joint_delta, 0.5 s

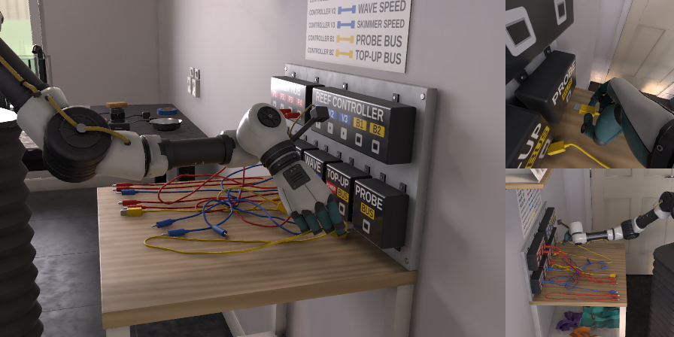R joints 18 42 67 -5 -78 123, 430 -690 44, 42 -25 -87, -54 -84 -2, 4, tips 18 33 107, 19 58 108, 6 45 63, -10 43 56, -22 42 51. Torso joints 365. Base. Camera -252 -1156 373, 69 68 -26, 70 -71 1

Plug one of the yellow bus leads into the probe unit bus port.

R513515460521533496496t501510495i502490494m500500500r500500500l501499501
